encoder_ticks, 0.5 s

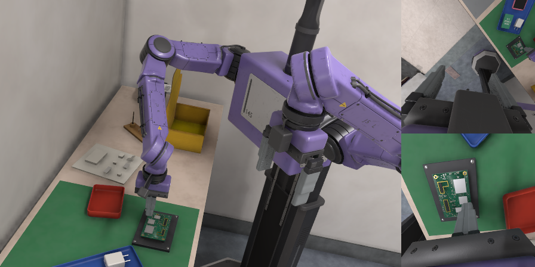R joints 101 12 56 93 82 69 -1, 463 -12 60, 0 0 -100, 84 -55 0, 0. L joints 155 65 56 91 49 156 136, 428 403 475, 0 0 -100, 0 -100 0, 94. Torso joints 804. Base. Camera 922 831 918, -49 -70 -51, -86 49 15
3196,2185,2688,3103,2977,2831,2036,0,3815,2782,2681,3078,2601,3828,3600,94,804,0,0,2048

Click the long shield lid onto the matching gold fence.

3285,2428,2585,3229,2975,2793,1461,43,3816,2785,2680,3080,2600,3828,3600,94,804,0,0,2048
